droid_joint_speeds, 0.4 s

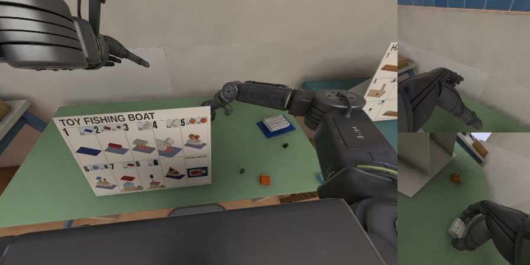R joints 78 37 -97 84 104 -43 -39, 546 -85 19, 0 -1 -100, 25 97 -1, 43, tips 13 11 104, 20 67 105, 5 67 105, -8 34 56, -18 33 50. L joints 145 48 -118 135 68 -73 154, 477 125 363, 53 -51 -67, -69 -73 1, 81, tips 13 10 103, 18 -89 104, 3 -89 105, -11 -90 102, -24 -88 86. Torso joints 616. Base. Camera 122 -7 535, 56 -5 -83, -10 -100 0

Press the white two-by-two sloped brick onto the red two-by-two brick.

[-0.03, 0.00, 0.01, -0.01, 0.02, 0.00, -0.02, 0.63, 0.000, 0.018, 0.000, 0.000, -0.017, -0.001, 0.000, -0.019, 0.000, 0.000, 0.000, 0.000, 0.000, 0.000, 0.000, 0.00, 0.00, 0.00, 0.00, 0.00, 0.00, 0.00, 0.00, 0.000, 0.000, 0.000, 0.000, 0.000, 0.000, 0.000, 0.000, 0.000, 0.000, 0.000, 0.000, 0.000, 0.000, 0.000, 0.000, 0.000, 0.000, 0.000]
